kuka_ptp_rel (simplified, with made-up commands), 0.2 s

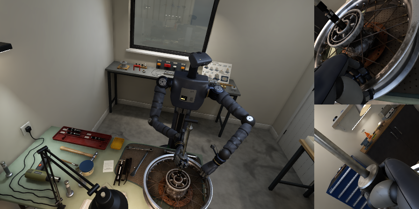R joints 36 5 -48 83 -40 -42 154, 699 51 320, 69 72 -4, 72 -69 0, 0, tips 19 48 119, 21 56 124, 5 39 119, -12 47 119, -26 65 109. L joints 75 46 -105 81 104 -33 -36, 570 210 100, -2 5 -100, -51 86 6, 14, tips 15 -34 122, 21 -61 125, 4 -64 124, -12 -64 121, -28 -61 109. Torso joints 773. Base. Camera 1415 -92 1157, -84 -10 -54, -18 98 11

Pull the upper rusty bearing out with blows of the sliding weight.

L: PTP_REL {A1 0.68, A2 0.06, A3 -0.66, A4 1.09, A5 -1.15, A6 0.03, A7 2.17}
L: GRIP(0.0)
L: SET_thumb({thumb_x -0.2, thumb_y 7.6, thumb_z 5.3})
L: SET_index({index_x 0.7, index_y -5.1, index_z 2.7})
L: SET_middle({middle_x 0.2, middle_y -3.6, middle_z 1.9})
L: SET_ring({ring_x -0.1, ring_y -0.5, ring_z 0.9})
